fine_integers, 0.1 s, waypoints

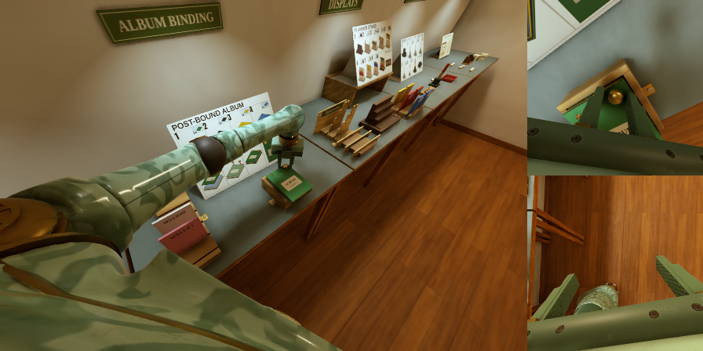R 305 -433 421, 42 -10 -90, -20 -98 1, 110. L 594 169 89, 0 -1 -100, 30 -95 1, 32. Base. Head 26 49. Camera 112 33 590, 59 28 -75, 43 -90 0
30496,-43281,42086,29952,-3074,6839,11000,59445,16910,8855,30986,4754,41,3178,0,0,0,4457,8506

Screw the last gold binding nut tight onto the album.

30452,-43271,42069,29949,-3076,6844,11000,59507,16907,8858,27839,14370,-14,3178,7,-63,3,4287,8490
